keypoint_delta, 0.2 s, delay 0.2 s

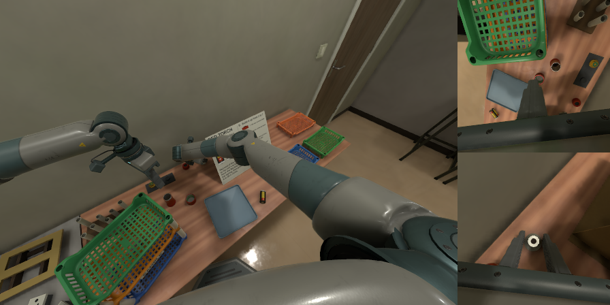R -163 747 600, 23 82 53, 92 0 -40, 39. L -256 506 287, 16 99 -5, -84 16 51, 0. Base. Camera 776, 0 75 66, 100 0 0

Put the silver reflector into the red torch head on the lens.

R502499500 L500500500500500500500500500 B500500500
